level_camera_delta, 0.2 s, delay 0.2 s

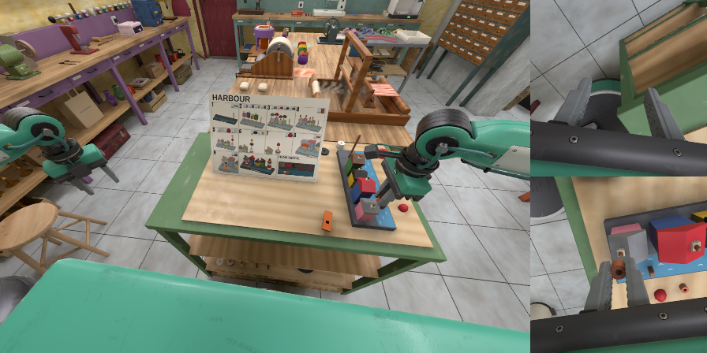R 316 402 264, -1 100 0, 11 0 99, 15. L -503 433 335, 0 100 1, 73 0 68, 59. Base. Camera 556, 0 76 65, 100 0 0

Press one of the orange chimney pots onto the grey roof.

R500512503500500500485 L500500500 B500500500
